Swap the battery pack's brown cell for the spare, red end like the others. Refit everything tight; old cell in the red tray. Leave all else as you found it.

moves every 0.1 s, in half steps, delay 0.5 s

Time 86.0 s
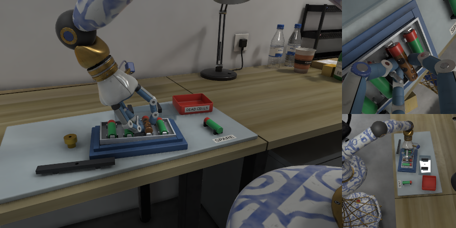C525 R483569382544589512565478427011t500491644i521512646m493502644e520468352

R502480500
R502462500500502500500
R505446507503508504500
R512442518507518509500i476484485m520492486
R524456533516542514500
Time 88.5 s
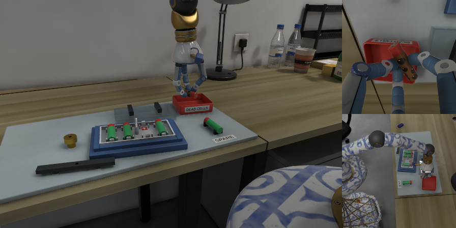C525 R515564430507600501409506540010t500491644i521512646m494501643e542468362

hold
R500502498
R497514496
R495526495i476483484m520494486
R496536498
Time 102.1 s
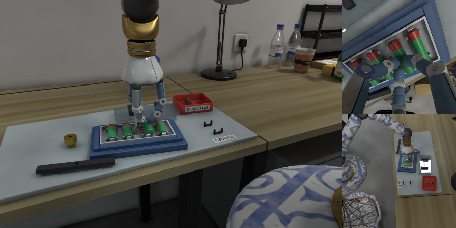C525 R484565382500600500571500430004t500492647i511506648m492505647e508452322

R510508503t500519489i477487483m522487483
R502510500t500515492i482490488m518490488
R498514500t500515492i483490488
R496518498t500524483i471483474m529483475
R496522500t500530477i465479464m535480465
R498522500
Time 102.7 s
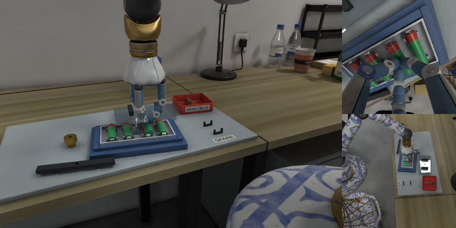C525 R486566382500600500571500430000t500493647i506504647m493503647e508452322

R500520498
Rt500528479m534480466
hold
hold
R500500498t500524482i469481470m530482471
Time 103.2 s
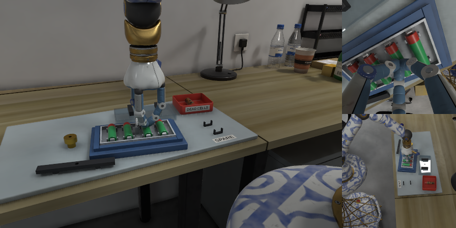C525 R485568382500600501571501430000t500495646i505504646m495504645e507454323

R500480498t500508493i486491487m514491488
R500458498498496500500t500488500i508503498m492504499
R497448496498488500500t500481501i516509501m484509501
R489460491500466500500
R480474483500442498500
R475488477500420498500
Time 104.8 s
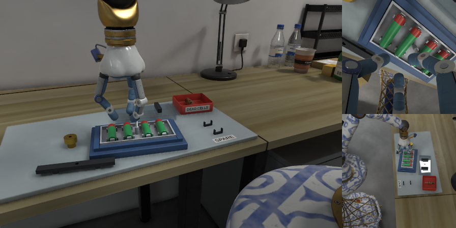C525 R474558372500600500587500549033t500476647i521512647m479512646e514446321

R473506475498404500500
R471506474500402500500
R473506475500402500500
R473508475500404500500
R473508475500404500500
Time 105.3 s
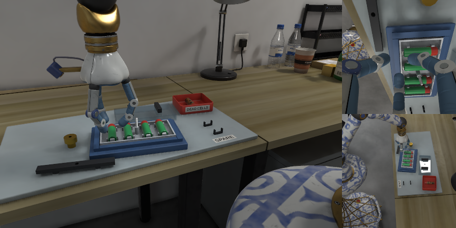C525 R466560365500600500515500599033t500476647i521512647m479512646e516447324

R471508474500404500500
R471506474500410498500
R475506475500432498500
R478506479500456500500
R485502488498478502500
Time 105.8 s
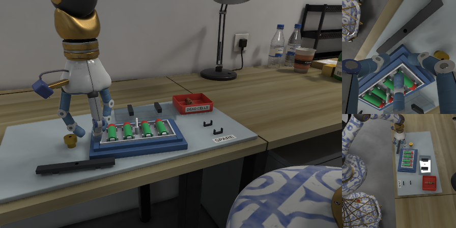C525 R459562358500600500432500574033t500476647i521512647m479512646e515449327

hold
R500500500500500500500
hold
hold
Rt500509500i491494500m493504500
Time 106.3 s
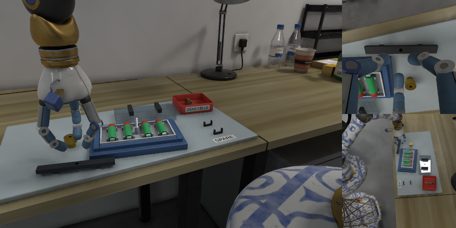C525 R452563353500600500404500528033t500476647i521512647m479512646e514452329

Rt500513500
Ri490494500
hold
hold
hold
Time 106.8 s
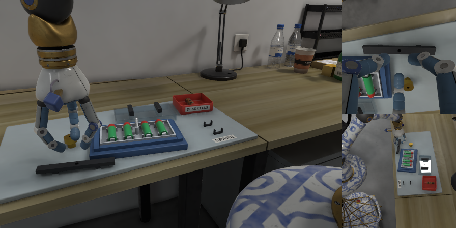C525 R452564353500600500404500528032t500477647i520512647m478513646e513452329

hold
hold
hold
R503516488
R505534478500502500500
R505546478
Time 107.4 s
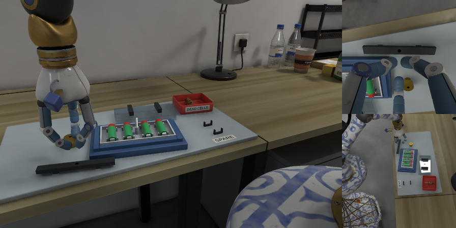C525 R452564353500600500404500528021t500488647i510506647m472516647e513452329

R502550486
R501542494
R500530498
R502514500
hold
R500500500
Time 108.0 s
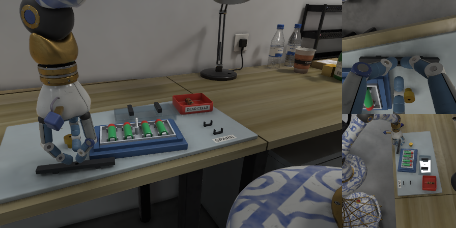C525 R453572349500600500404500529021t500488647i510506647m472516647e510455329

hold
Rt500503500i497498500m502499500
Rt500505500i495497500m504498500
R500498502t500505500
Rt500505500i495497499m504498500
Rm504498500
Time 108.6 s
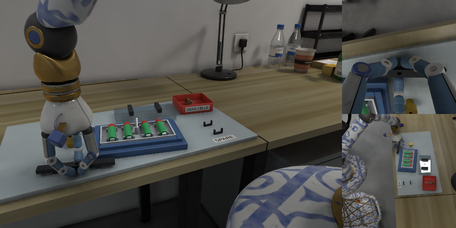C525 R453576349500600500404500529021t500488647i510506647m472516647e509457330

Rm504498500
Rt500504498i495497497m502498499
Rt500508496i490494494m507496497
Rt500511493i485491490m512493494
Rt500512493i484490489m514492494
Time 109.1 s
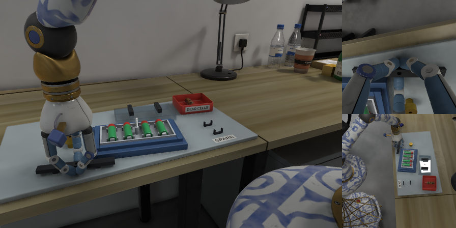C525 R453576349500600500404500529012t500493648i507504648m476514647e509457330

R500500500
Ri485490490
hold
R500500502
hold
hold
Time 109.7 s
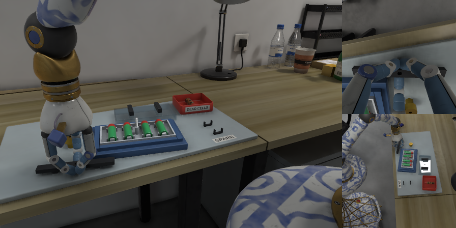C525 R453576349500600500404500529009t500495646i505504647m478513646e509457330

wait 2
R502478502
R507456507
R525436525
R547428548500498500500
R570440573
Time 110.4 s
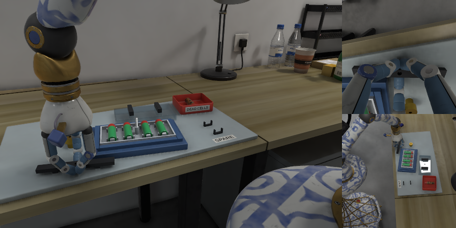C525 R453576349500600500404500529009t500495646i505504647m478513646e509457330

R584462587500496500500
R586478591
R581484584500498498500
R559498563500498498500
R537508541
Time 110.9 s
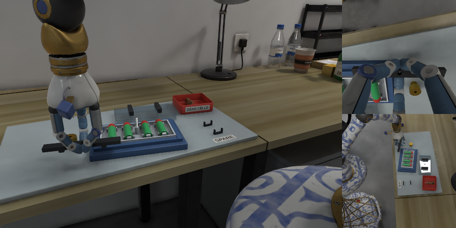C525 R460563356499600500404499528009t500495646i505504647m478513646e520448331

R518508518
hold
hold
hold
R500502500
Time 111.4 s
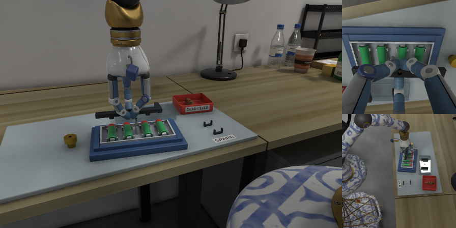C525 R479559377499600500403499525009t500495646i505504647m478513646e530447337

R500504502
R498508502
R498510502
R500512500
R500512500
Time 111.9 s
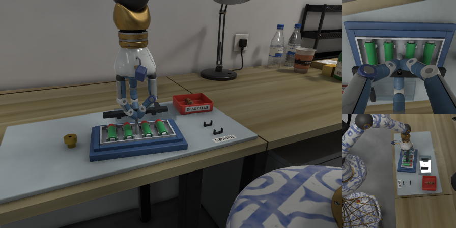C525 R480560378500600500403500525009t500495646i505504647m478513646e531447338

R500512500
R500510500
R500496500t500510495i487491492m511494496
hold
hold
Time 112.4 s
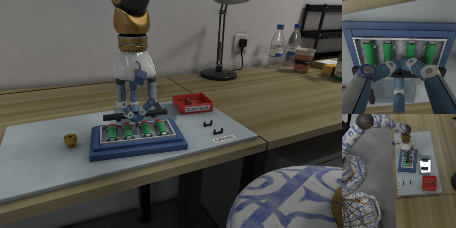C525 R480562378500600500403500525009t500495646i505504647m478513646e529448339

hold
Ri487491491
hold
R500498500500502500500t500508496i489492493m509495497
R500494500500504500500
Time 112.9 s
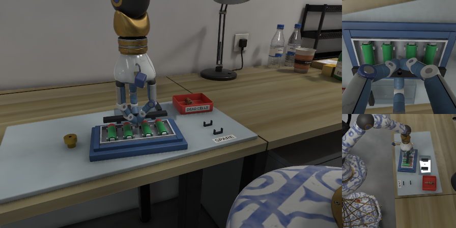C525 R480562378500600500403500525009t500495647i505504647m478513646e529448339

R500492500500504500500
hold
hold
hold
R500502500
